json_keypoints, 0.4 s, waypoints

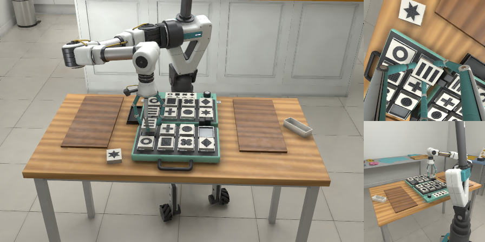R 519 -349 81, 1 0 -100, -92 40 0, 55, tips 0 -30 198, 31 17 199, -32 17 199. Base. Camera 1865 -729 976, -79 31 -53, 36 93 0
{"arm": {"points": [518.5, -349.9, 201.3, 553.7, -364.5, 81.4, 484.8, -334.4, 81.1], "thumb": [0.0, -30.3, 197.9], "index": [31.4, 16.9, 199.1], "middle": [-31.8, 17.0, 198.8]}, "base": [0.0, 0.0, 0.000]}

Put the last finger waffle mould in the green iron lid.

{"arm": {"points": [517.2, -352.5, 186.3, 544.9, -363.2, 66.1, 489.5, -339.0, 66.4], "thumb": [0.0, -21.8, 196.2], "index": [8.6, 9.2, 193.2], "middle": [-8.9, 9.8, 192.8]}}
